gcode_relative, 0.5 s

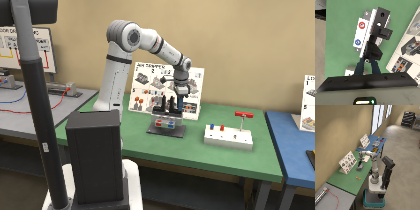R 340 -358 142, -1 -1 -100, 100 -1 -1, 20. Base. Camera -727 -76 678, 89 -14 -43, -15 -99 2

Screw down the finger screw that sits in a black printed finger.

G91 G1 X-0.1 Y0.3 Z-0.4 A0.0 B0.1 C20.1 S0.0
